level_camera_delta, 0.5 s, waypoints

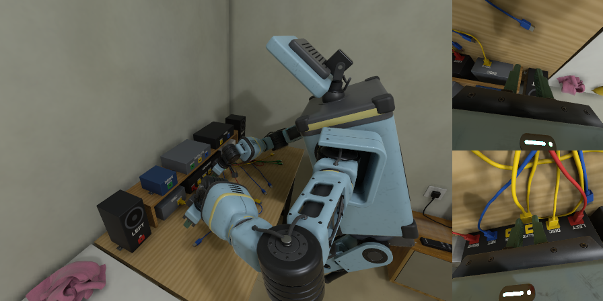R -78 666 909, -46 85 24, -46 0 -89, 19. L -132 565 516, -45 86 23, -46 -1 -89, 29. Base. Camera 706, -1 48 88, 100 1 0

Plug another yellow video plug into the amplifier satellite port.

R482500509500500503481 L500500500
